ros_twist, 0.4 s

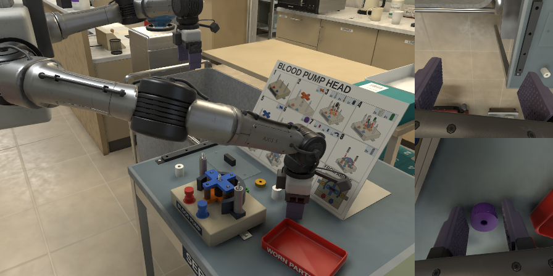R 593 -525 18, 0 0 -100, -58 -82 0, 44. L 520 -8 250, 0 0 -100, 0 -100 0, 94. Base. Camera 155 -1045 563, 33 81 -48, 92 -38 -1

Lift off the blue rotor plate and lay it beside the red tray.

right_twist: {linear: {x: -0.019, y: 0.009, z: 0.114}, angular: {x: 0.00, y: 0.00, z: -0.13}}
right_gripper: {position: 0.084}
left_twist: {linear: {x: 0.000, y: 0.000, z: 0.000}, angular: {x: 0.00, y: 0.00, z: 0.00}}
left_gripper: {position: 0.094}
cmd_vel: {linear: {x: 0.000, y: 0.000}, angular: {z: 0.000}}
